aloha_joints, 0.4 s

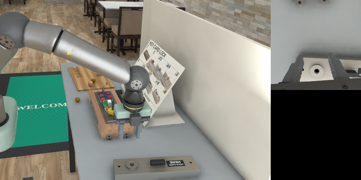R joints 60 45 42 82 -23 67 -106, 530 -303 109, 0 14 -99, 100 0 0, 48. Torso joints 511. Base. Camera 284 -1063 656, 29 86 -43, 95 -29 6
[1.052, 0.779, 0.734, 1.433, -0.400, 1.178, -1.858, 0.44, 0.511, 0.000, 0.000, 0.000]

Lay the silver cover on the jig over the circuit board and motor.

[0.949, 0.800, 0.603, 1.329, -0.354, 1.189, -1.490, 0.38, 0.511, 0.000, 0.000, 0.000]
